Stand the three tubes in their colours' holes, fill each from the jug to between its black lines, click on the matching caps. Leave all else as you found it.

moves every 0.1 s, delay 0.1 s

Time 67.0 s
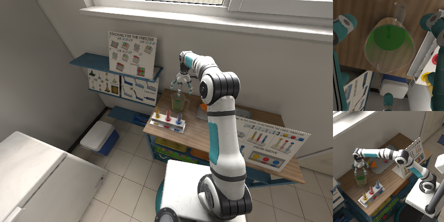C552 R531646417500600500415500448136t500424647i573476647m545562647r455562647l427476647e543560317

hold
hold
hold
hold
hold
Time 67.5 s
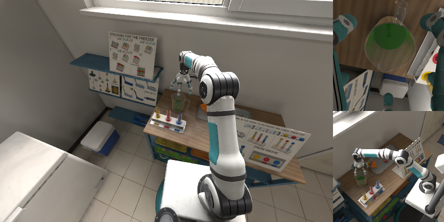C552 R530646417500600500415500448136t500424647i573476647m545562647r455562647l427476647e541560318

hold
R501499498
R500504498
R498510498500499500500
R496519497500498500500
R495527497500498500500
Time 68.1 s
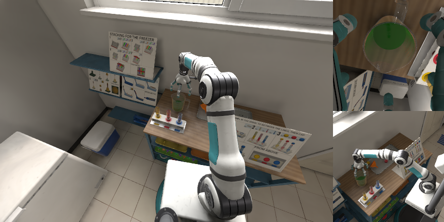C552 R529650417500600500415500447136t500424647i573476647m545562647r455562647l427476647e540561319

R496533497
R497537497500499500500
R499537498
R500534499
R501529499
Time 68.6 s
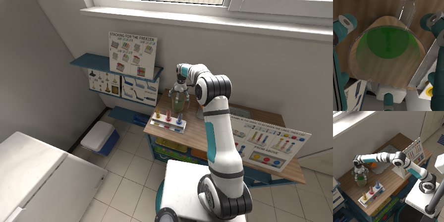C552 R527667416500600499416500445136t500424647i573476647m545562647r455562647l427476647e539566323

R501524498
R501514498
R501506499
R501501499
hold
